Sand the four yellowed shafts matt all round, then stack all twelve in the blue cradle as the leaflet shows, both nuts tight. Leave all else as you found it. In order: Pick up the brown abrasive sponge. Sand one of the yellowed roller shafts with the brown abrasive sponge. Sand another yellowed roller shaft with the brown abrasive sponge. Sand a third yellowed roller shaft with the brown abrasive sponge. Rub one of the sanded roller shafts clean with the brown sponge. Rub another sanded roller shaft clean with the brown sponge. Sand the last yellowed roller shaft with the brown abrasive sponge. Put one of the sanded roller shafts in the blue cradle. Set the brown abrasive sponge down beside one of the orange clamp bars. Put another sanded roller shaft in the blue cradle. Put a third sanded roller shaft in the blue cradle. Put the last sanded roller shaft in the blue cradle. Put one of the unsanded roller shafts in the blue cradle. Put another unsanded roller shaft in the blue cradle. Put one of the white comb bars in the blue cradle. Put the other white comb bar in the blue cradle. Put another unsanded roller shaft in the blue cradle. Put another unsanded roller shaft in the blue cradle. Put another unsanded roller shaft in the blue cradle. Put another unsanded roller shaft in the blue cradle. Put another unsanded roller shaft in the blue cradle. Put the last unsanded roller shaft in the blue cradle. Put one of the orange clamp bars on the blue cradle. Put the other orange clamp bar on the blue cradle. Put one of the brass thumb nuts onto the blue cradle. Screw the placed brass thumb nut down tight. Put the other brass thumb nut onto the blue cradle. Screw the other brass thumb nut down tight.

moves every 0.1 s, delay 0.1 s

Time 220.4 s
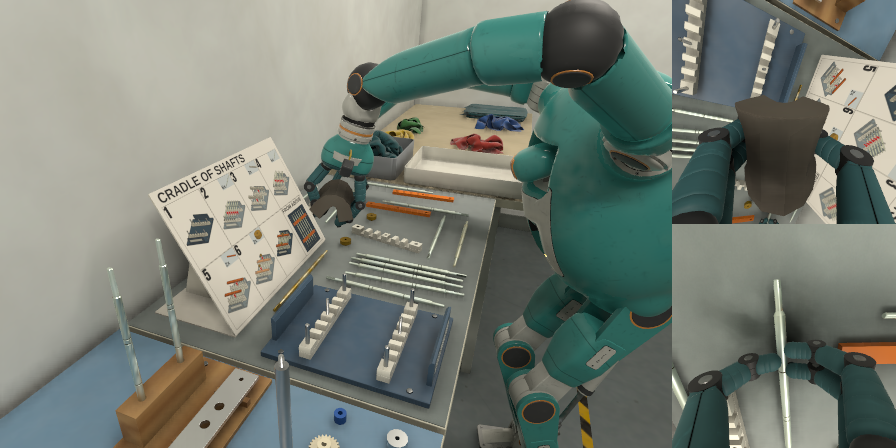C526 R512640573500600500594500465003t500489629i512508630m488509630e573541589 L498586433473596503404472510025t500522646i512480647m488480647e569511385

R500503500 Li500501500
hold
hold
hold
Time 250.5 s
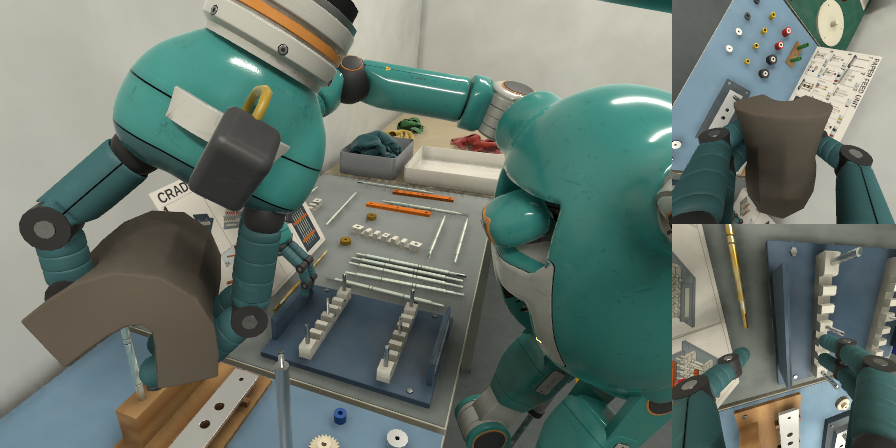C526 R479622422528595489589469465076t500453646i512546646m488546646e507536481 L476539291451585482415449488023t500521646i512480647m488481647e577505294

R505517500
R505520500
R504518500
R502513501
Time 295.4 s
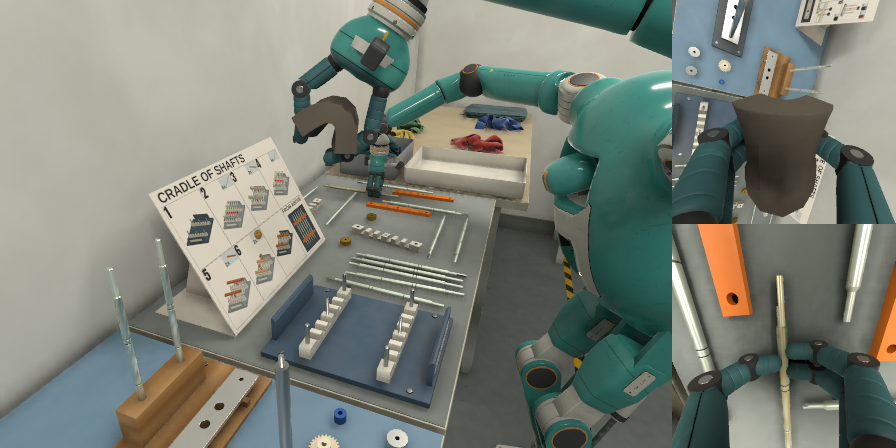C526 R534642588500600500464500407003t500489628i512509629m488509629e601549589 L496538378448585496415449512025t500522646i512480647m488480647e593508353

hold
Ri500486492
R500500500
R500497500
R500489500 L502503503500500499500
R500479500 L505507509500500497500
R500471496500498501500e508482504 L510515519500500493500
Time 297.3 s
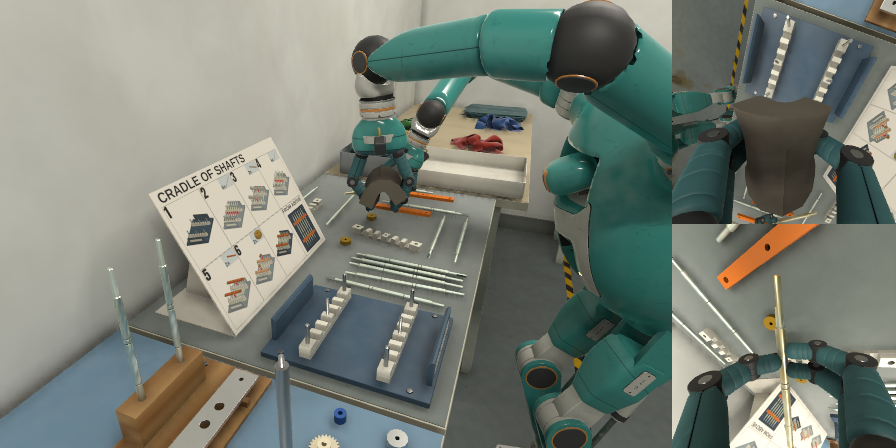C526 R539615527456590500572535440003t500489628i512509629m488509630e599533585 L523583432516599495402516509025t500522646i512480647m488480647e567516386

R505488439518468512500 L520534542500500485500
R505491449516474511500 L517529535500499487500
R503494464512482508500 L512520524500500491500
R502496480507490505500 L507510513501500495500
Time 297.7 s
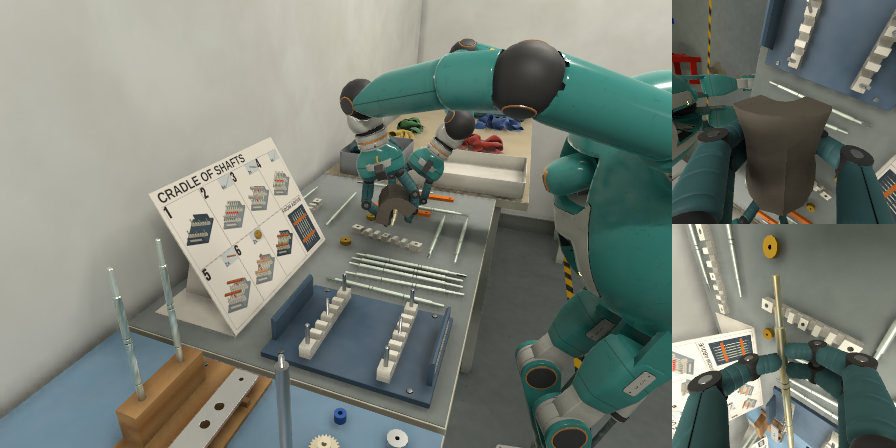C526 R542611504442581499580558485003t500489628i512509629m488509630e585532570 L532596449536593496407537509025t500522646i512480647m488480647e560526400

L503504506
R500500499
hold
hold
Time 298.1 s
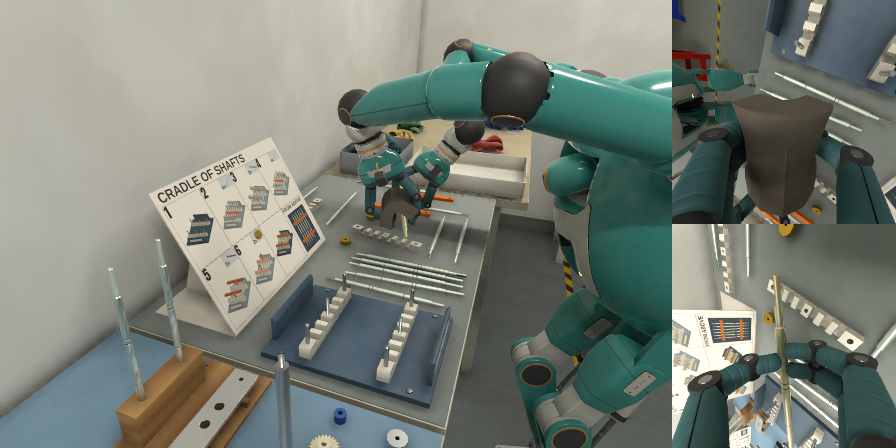C526 R542610500439579499579561492003t500489628i512509629m488509630e584532568 L533598451539592496408539509025t500522646i512480647m488480647e560527401

Rt500516489m500485489
B501500501
B509500510
B523501527
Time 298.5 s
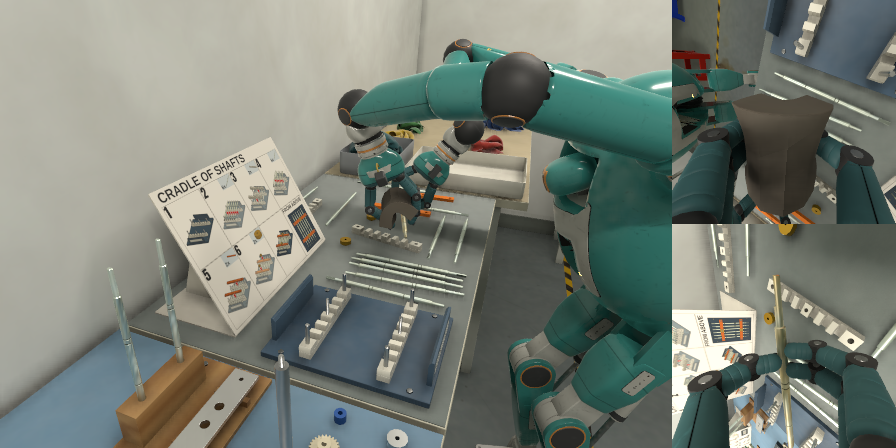C526 R541610499439579499579561493003t500489628i512509629m488509630e582532568 L532597450539592497408539508025t500522646i512480647m488480647e559527400

B538503545
B548504556
B551504560
L500500499 B547503556
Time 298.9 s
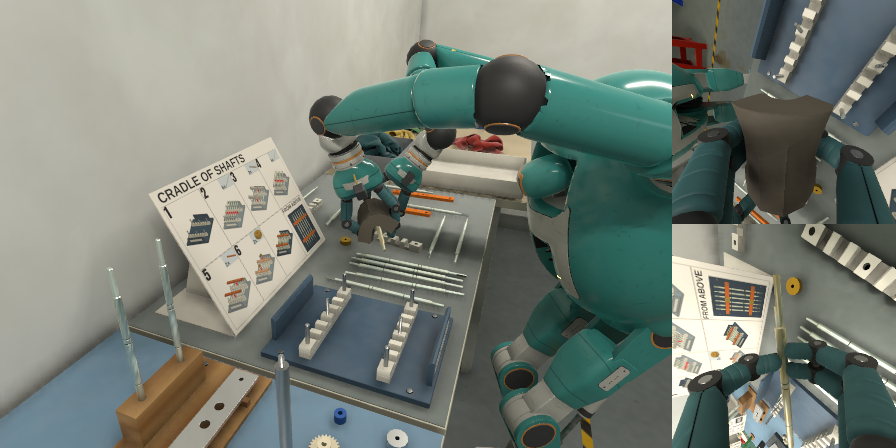C526 R517611480440580489580560505003t500489628i512509629m488509630e548532554 L516598430539592503408539494025t500522646i512480647m488480647e552527385

B537502544
B522501526
hold
hold
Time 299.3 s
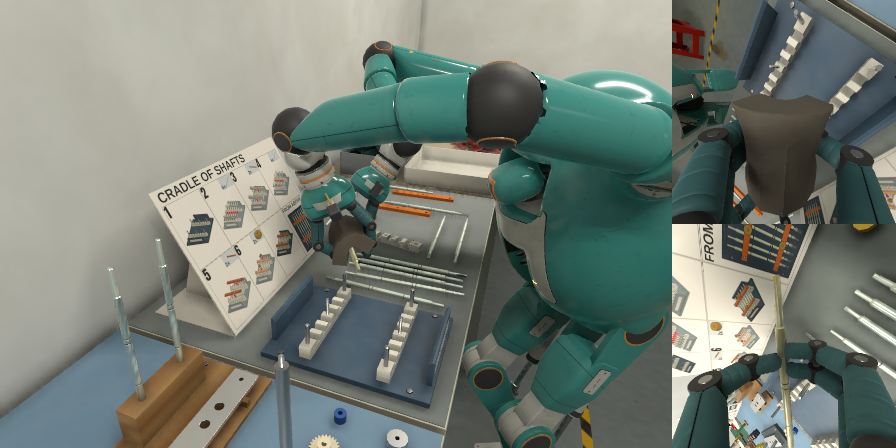C526 R504611467442580484579560512003t500489628i512509629m488509630e529532544 L508598417539592507409540486025t500522646i512480647m488480647e548527376

hold
Rm500484488
hold
hold
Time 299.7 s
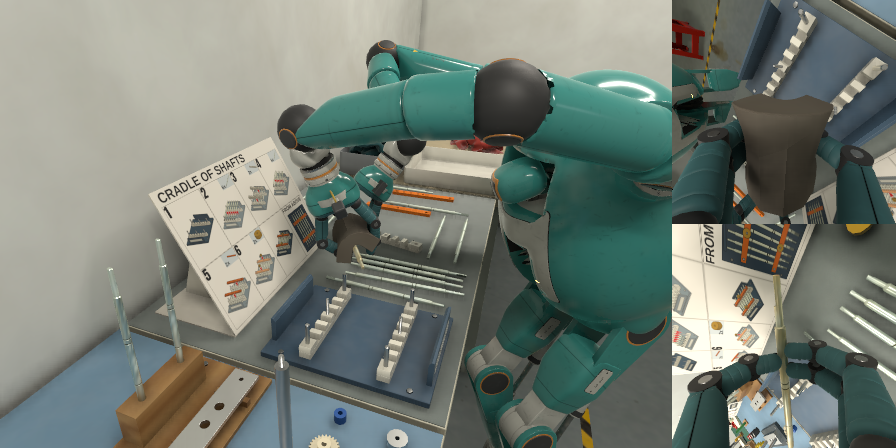C526 R506611468441579484579560512003t500489628i512509629m488509630e530532545 L509598418539592506409539486025t500522646i512480647m488480647e548527376

hold
hold
hold
hold
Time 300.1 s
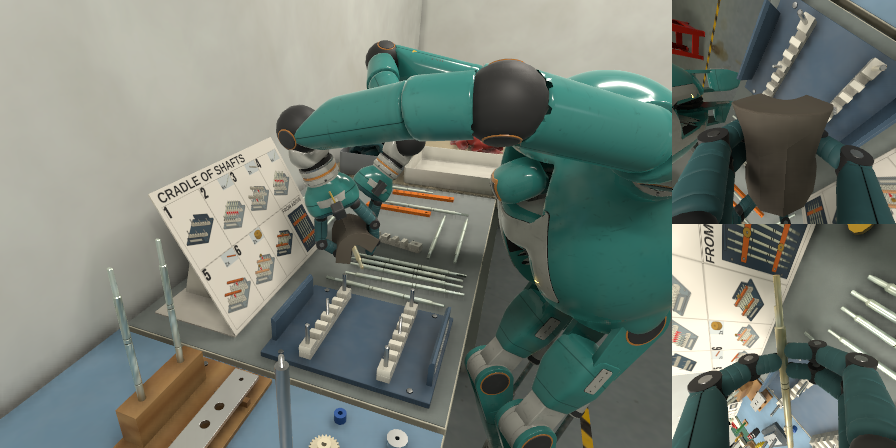C526 R506611468441579484579561512003t500489628i512509629m488509630e530532545 L509598418539592506409539486025t500522646i512480647m488480647e548527376

R499500502 L498501506
R499500505 L497502515
L496505527
L494508536
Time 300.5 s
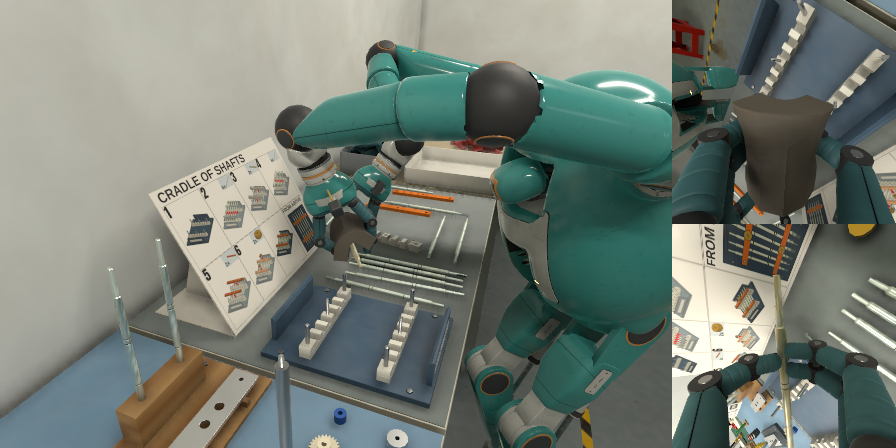C526 R505611469441579484579561512003t500489628i512509629m488509630e530532546 L508598423539592506409539486025t500522646i512480647m488480647e547528378

L494509540
L495508537
L496506527
L498504517
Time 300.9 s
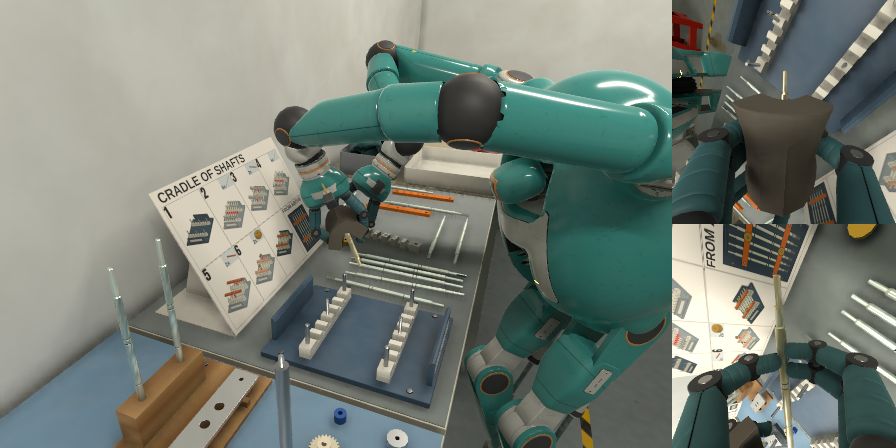C526 R505611469441579484579560512003t500489628i512509629m488509630e530532546 L506602440539592506409539486025t500522646i512480647m488480647e543533394

L499502508
hold
hold
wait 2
R500500500500502500500 L501505500
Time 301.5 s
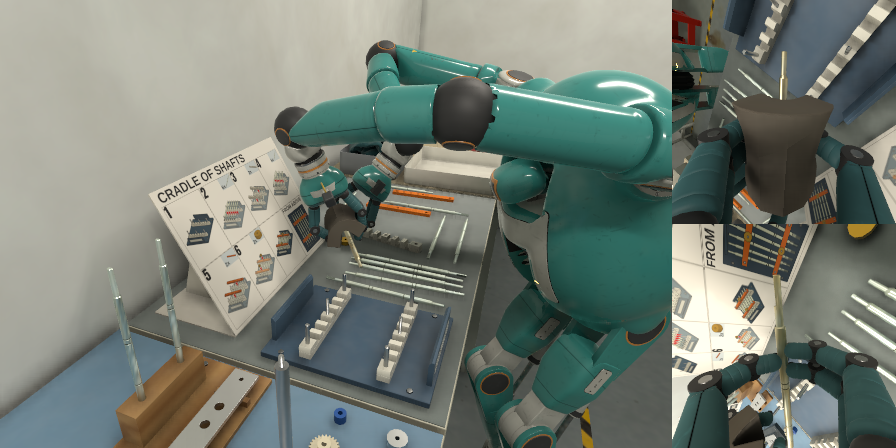C526 R505611469441579484579561512003t500489628i512509629m488509630e530532546 L505603442539592506409539486025t500522646i512480647m488480647e543534396

R501500500501503500500 L503510500
L506516501
R500499500500501500500 L508519501
Rt500516490i500487493m500484487 L509521501
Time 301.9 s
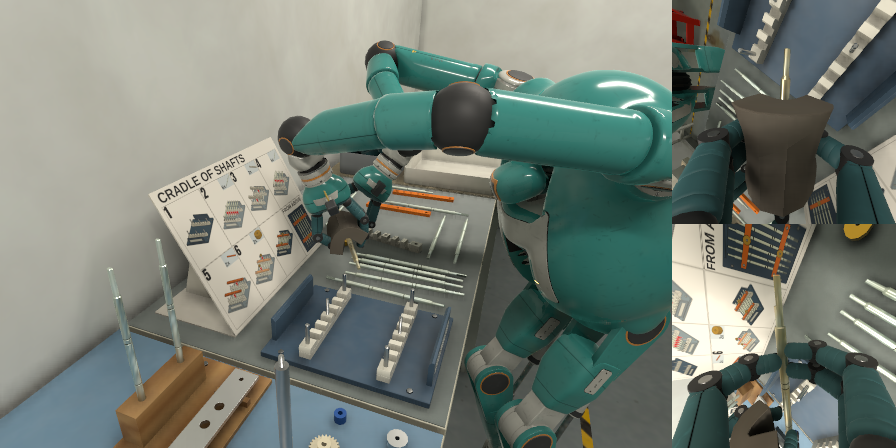C526 R505611469441580487579560511003t500489628i512509629m488509630e529532544 L508609442539592506409539486025t500522646i512480647m488480647e542537394

L508520501t500496499i500504499m500503499
L506515501t500486495i500511496m500511496
L504509501t500474488i500520492m500520492
R500499500 L503505500t500468483i500525489m500525489
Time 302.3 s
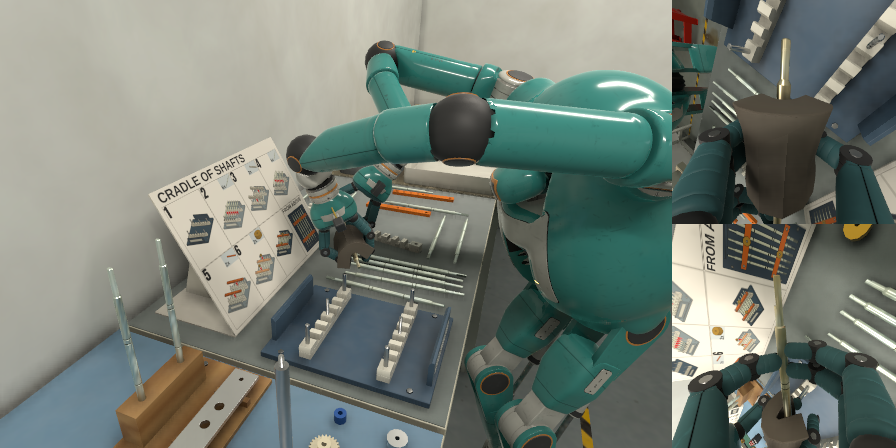C526 R505611469441580487579560510002t500489629i512509630m488509630e529532544 L510616443539592506409539486009t500513643i512487644m488487644e542539393

L502503500t500475486i500521491m500520491
L501502501t500485492m500514494
L501502501t500490496i500510497m500510497
Lt500492497i500509498m500508498
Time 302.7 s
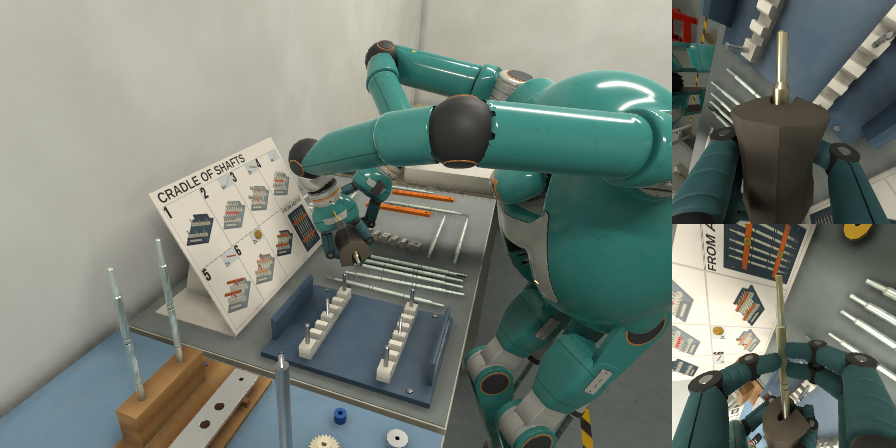C526 R505611469441580487579560510002t500489629i512509630m488509630e529532545 L511617443539592506409539486000t500501637i512496641m488497641e542539393

L500501500t500493498i500507498m500507498
Lt500495499i500506499m500505499
Lt500498501i500503500m500503500
Lt500501502i500501501m500501501
Lt500502502i500500501m500500501
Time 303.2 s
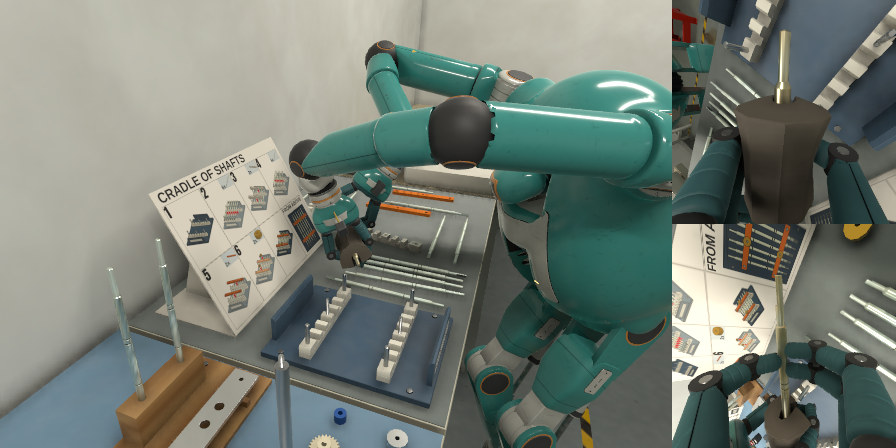C526 R505611469441580487579560510002t500489629i512509630m488509630e529532544 L511617443539592506409539486000t500504641i512495644m488495644e542540393

Lt500503502i500499501m500499501
Lt500503502m500499501
Li500499501m500499501
Lt500501501
L500500498500500499500m500500501
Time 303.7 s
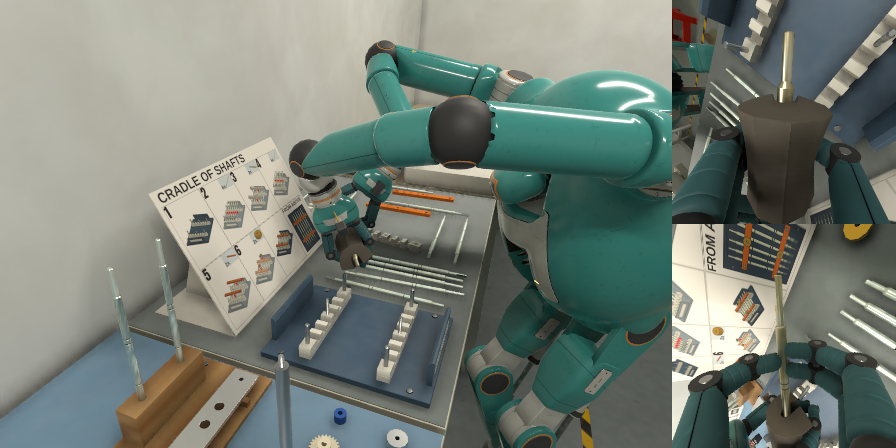C526 R505611470441580487579560510002t500489629i512509630m488509630e529532544 L511617443539592506409539486002t500510644i512491646m488492646e542540393

R500500500499500504500 L502499490500500496500i500501500
R501500500498500508500 L504499481501500492500t500499500
R501500500498500509500 L506500473501500490500
R501500500499500510500 L506500470501500490500
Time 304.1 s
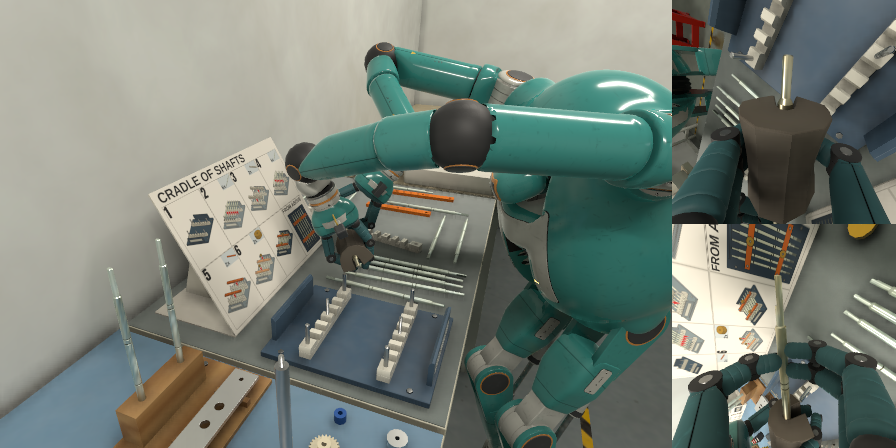C526 R505611469435575486574566509003t500489629i512509630m488509630e529535544 L512617437546589507412546486005t500512646i512490647m488490647e542542390

R501501501499499510500 L506499472502500490500m500502499
R501500501498499509500 L504499479502500491500
L500499502
R500500500 L496500527
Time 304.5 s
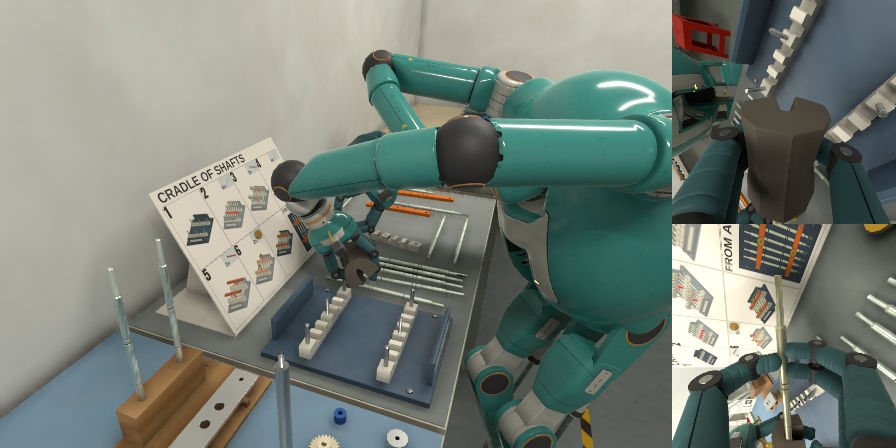C526 R505610469426565484565576508003t500489629i512509630m488509630e528538542 L515617427557582509419558487006t500513646i512490647m488490647e542546387

R500500500500500499500 L494500544499500501500
L493500550i500501499
R501499499500500498500 L493500547500500502500
Ri500487491 L494501536500500502500
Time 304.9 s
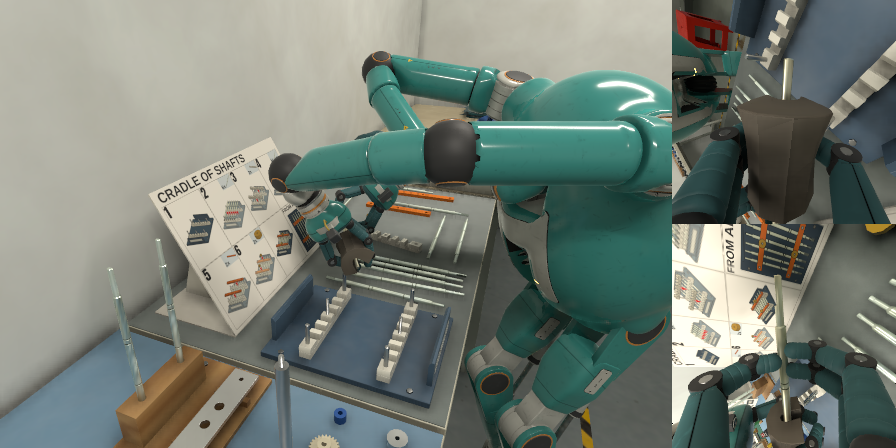C526 R505611470426566485565575508003t500489629i512509630m488509630e528538542 L512616446557582509419557487007t500513646i512489647m488490647e541550406

R500499499500499497500 L498500506499500503500e501493505
R500500499500499495500 L503501477499500505500
R500499499500500495500 L505500456499500506500i500503500
R500499500500501494500 L507501448500500505500
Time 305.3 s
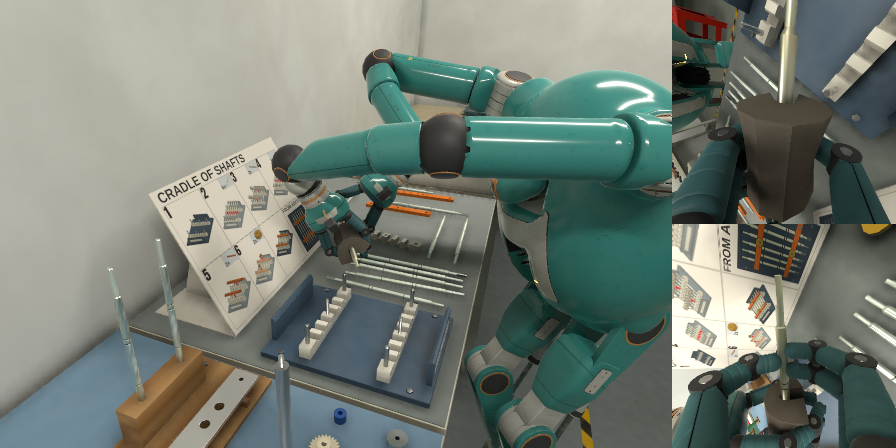C526 R505611469430570485569571509003t500489629i512509630m488509630e528536543 L512617445552585508416552487007t500513646i512488647m488490647e541545398

R499499501501500494500 L507500452500500505500
R499499501501500494500 L505500464499500505500
R500499501500500494500 L500500493499500507500
R500499501500500493500 L495500522499500508500
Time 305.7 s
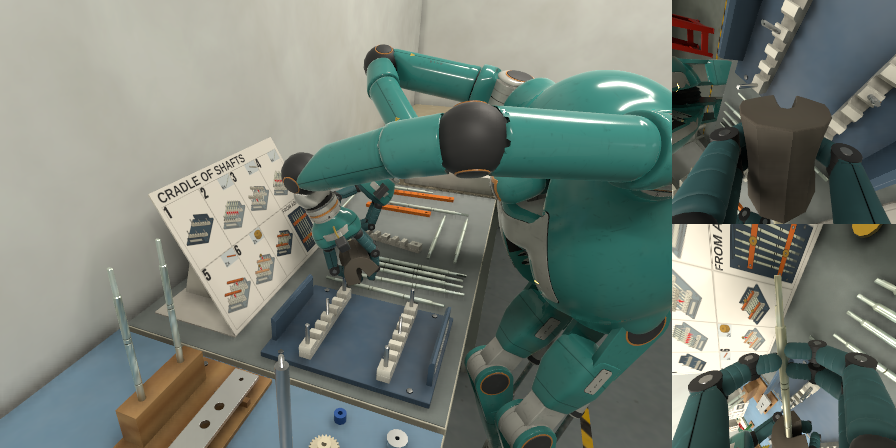C526 R505611469436576486575565510003t500489629i512509630m488509630e529534544 L514617428544589507412545486007t500513646i512489647m488490647e544538383

R500499500501500492500 L493500542498500508500
R500499499501500491500 L492501549498500508500
R499499499501500491500 L492501547499500508500
R499499499500500491500 L494500536499500509500
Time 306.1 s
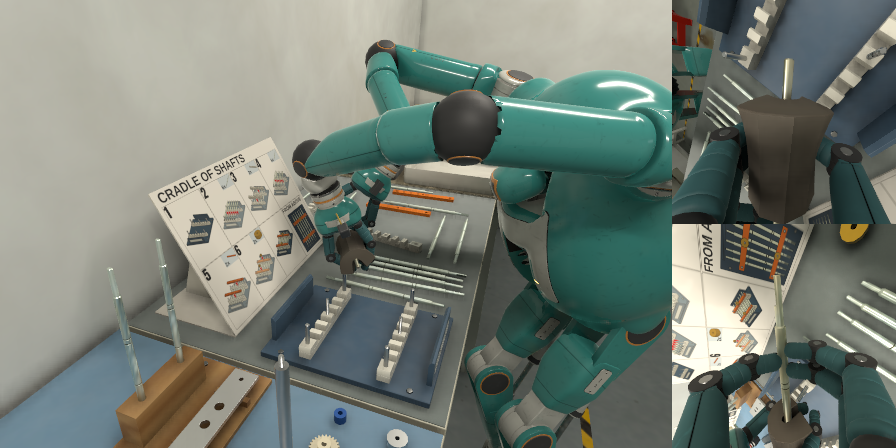C526 R505611470445582488582556511003t500489629i512508630m488509630e530531545 L511617443535594505407535486007t500513646i512489647m488490647e542538392

R500499499500500492500 L498500507499500509500
R500499499501500492500 L502500477499500509500
R500499499501500491500 L505500456499500509500e510477458
R499499500501500491500 L506500449499500509500e513476456
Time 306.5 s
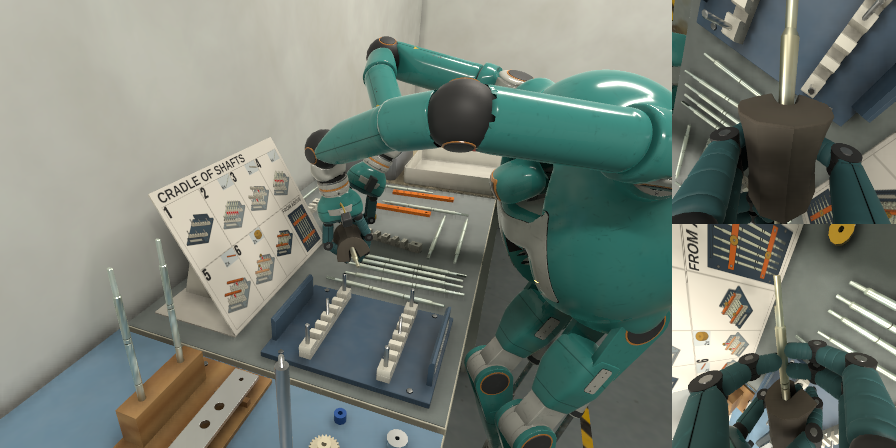C526 R506611469457590489589544512003t500489629i512508630m488509630e530529545 L509618445520598503403521485007t500513646i512489647m488490647e544531389

R499499501501500491500e501494498 L506500453499500508500
R500500502501500491500 L505501465499500508500
R499499501501501492500 L500500493499500509500
R499500500501501491500 L495500522498500509500
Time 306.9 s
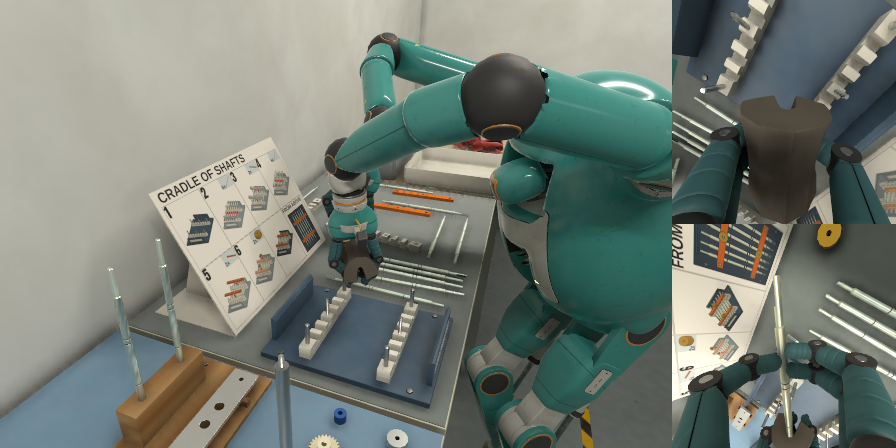C526 R506611470470595491594531513003t500489629i512508630m488509630e531528544 L511618427507600501401507485007t500513646i512489647m488490647e549524377

R499499500500500491500 L492500543498500508500
R499499500500500491500 L491500550498500508500
R500499500501500492500 L492499548499500509500
R500499499501500492500 L493499539499500509500
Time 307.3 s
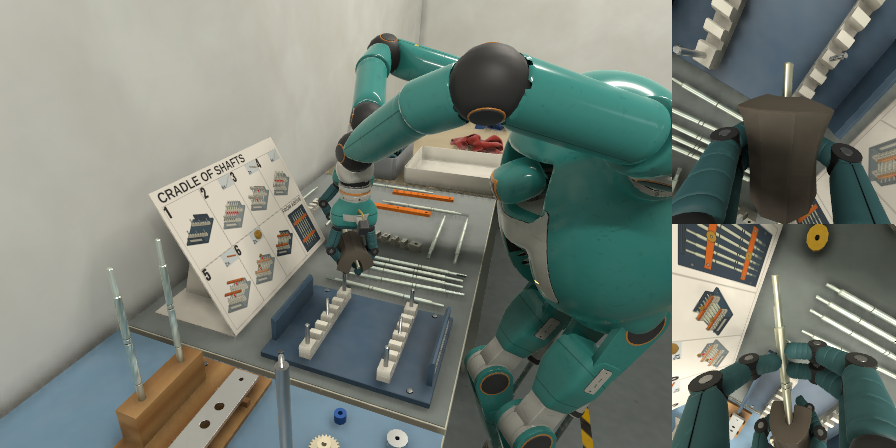C526 R506611470483598493597518513003t500489629i512508630m488509630e530528543 L507618445495600499401495485007t500513646i512489647m488490647e546523392

L496499523
L499500509500500502500
hold
Rt500515490m500483486
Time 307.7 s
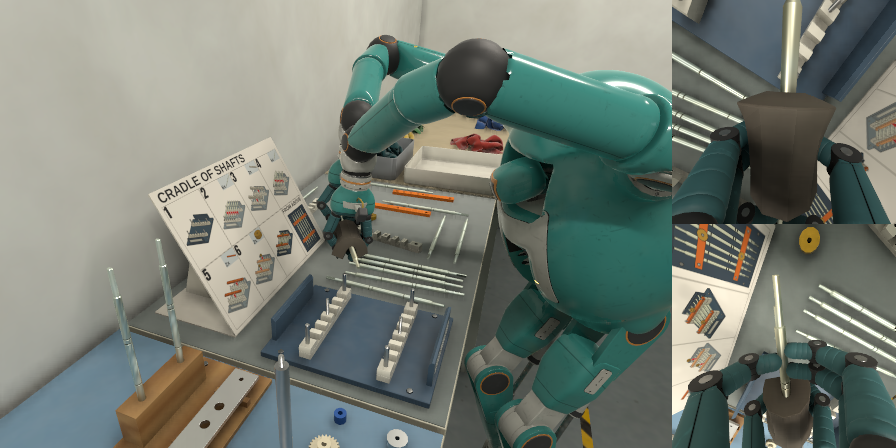C526 R506611470488599494598512514003t500489629i512508630m488509630e530529543 L506618453488599498402488485007t500513646i512489647m488490647e545523398

R500499499500500499500 L500500498500500501500
R500500499500501496500 L501500484499500504500
R500500500501501493500 L504500468499500507500
R499500501501500492500 L505500456499500508500e512478473
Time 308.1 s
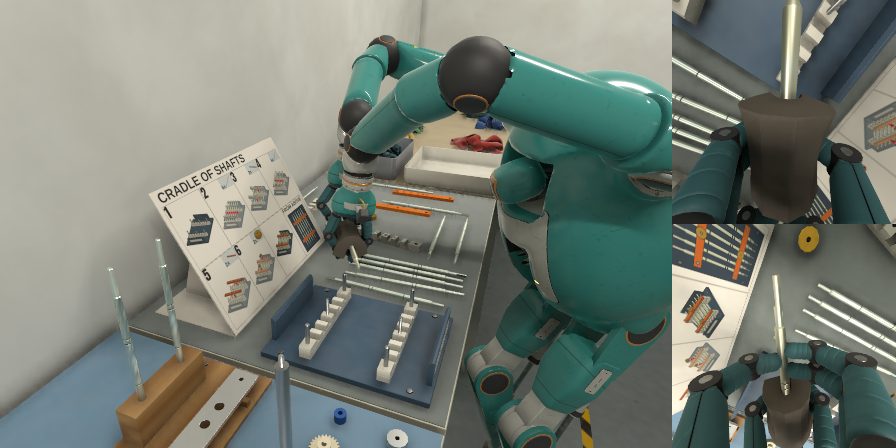C526 R506611469492600494599508513003t500489629i512508630m488509630e529530541 L506618448484599497402484485007t500513646i512489647m488490647e547519393

R499499500501500491500 L506500451499499508500e514479470
R499500501501501491500 L506499454498499509500
R500501501501501491500 L505500464498500509500
R499499501501500492500 L500499493499500509500
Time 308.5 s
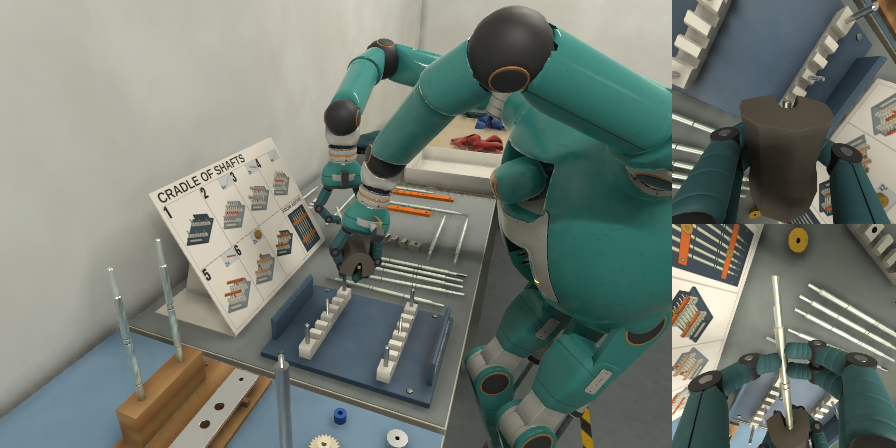C526 R506611469506600497599495513003t500489629i512508630m488509630e528532539 L508617429471596495405471485007t500513646i512489647m488490647e553512382

R499499500501500492500 L495499523499500509500
R499500500501500491500e497503491 L492500543498500508500
R499500500501501491500 L491499550498500508500
R500499499501501492500 L492499548499500509500e494505545
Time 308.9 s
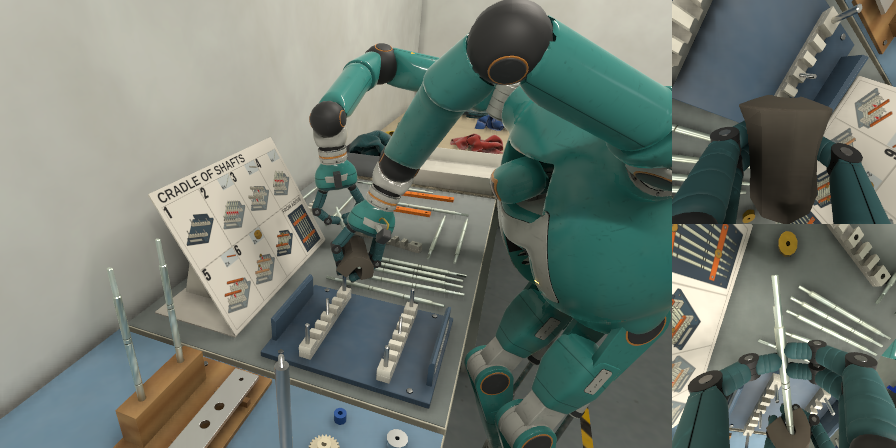C526 R506611470517599499598483514003t500489629i512508630m488509630e527533536 L506617436461592494409460486007t500513646i512489647m488490647e550512390

R500499499500500492500 L494499537499500509500
R500499499500500491500 L498499509499501509500
R500500499501501491500 L502499478499501509500
R499500498501501492500 L505498458499500509500e504493475
